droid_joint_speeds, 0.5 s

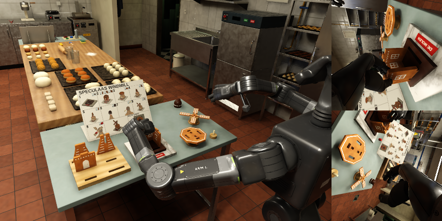R joints 88 21 -70 114 39 -98 -1, 498 -40 298, 63 -51 -58, 52 84 -17, 38, tips 15 20 124, 24 73 125, 7 73 125, -10 40 66, -21 39 60. L joints 55 55 -46 72 109 -52 -109, 619 344 127, 72 -4 -70, -1 100 -6, 5, tips 15 -34 124, 24 -54 126, 6 -55 125, -10 -42 56, -22 -42 51. Torso joints 333. Base. Camera -274 781 812, 74 -47 -48, -52 -85 4

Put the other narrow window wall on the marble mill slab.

[0.00, 0.00, 0.00, 0.00, 0.00, 0.00, 0.00, 0.61, 0.000, 0.000, 0.000, 0.000, 0.000, 0.000, 0.000, 0.000, 0.000, 0.000, 0.000, 0.000, 0.000, 0.000, 0.000, -0.04, -0.02, 0.01, -0.03, 0.01, 0.02, -0.05, 1.00, 0.000, 0.000, 0.000, 0.000, 0.000, 0.000, 0.000, 0.000, 0.000, 0.000, 0.000, 0.000, 0.000, 0.000, 0.000, 0.000, 0.000, 0.000, 0.000]
